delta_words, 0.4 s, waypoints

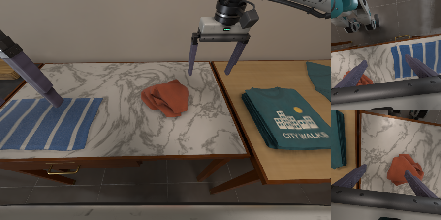R 162 281 404, 0 100 5, -100 1 -2, 128. L -314 211 191, 1 100 -1, -100 1 -1, 128. Base. Head 0 52. Camera 685, 0 79 62, 100 0 0

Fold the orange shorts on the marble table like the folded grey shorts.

R left 70 down 31 away 95 tipaway 2 L right 0 tipaway 0 B500500500 E500499
